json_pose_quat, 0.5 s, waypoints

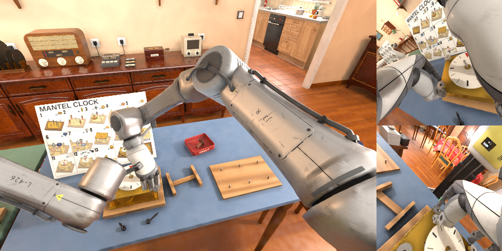R 532 -15 99, -3 -1 -100, -96 -26 3, 14, tips 15 29 134, 17 72 135, 7 47 80, -10 43 71. L 539 130 99, 3 2 -100, -85 -52 -4, 14, tips 15 -30 134, 16 -72 136, 7 -47 80, -11 -43 71. Base. Camera 140 -24 638, 76 -23 -61, -28 -96 0
{"right": {"position": [0.532, -0.015, 0.099], "rotation": [0.014, 0.795, -0.607, -0.010], "gripper": 0.014, "thumb": [0.015, 0.029, 0.134], "index": [0.017, 0.072, 0.135], "middle": [0.007, 0.047, 0.080], "ring": [-0.010, 0.043, 0.071]}, "left": {"position": [0.539, 0.130, 0.099], "rotation": [0.017, -0.873, 0.487, -0.008], "gripper": 0.014, "thumb": [0.015, -0.030, 0.134], "index": [0.016, -0.072, 0.136], "middle": [0.007, -0.047, 0.080], "ring": [-0.011, -0.043, 0.071]}, "base": [0.000, 0.000, 0.000]}

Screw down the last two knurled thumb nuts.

{"right": {"position": [0.533, -0.015, 0.099], "rotation": [0.014, 0.784, -0.621, -0.010], "gripper": 0.011, "thumb": [0.015, 0.031, 0.134], "index": [0.017, 0.070, 0.135], "middle": [0.007, 0.047, 0.081], "ring": [-0.012, 0.043, 0.071]}, "left": {"rotation": [0.016, -0.865, 0.502, -0.008], "gripper": 0.000, "thumb": [0.015, -0.038, 0.132], "index": [0.017, -0.061, 0.133], "middle": [0.007, -0.047, 0.079], "ring": [-0.011, -0.044, 0.070]}}
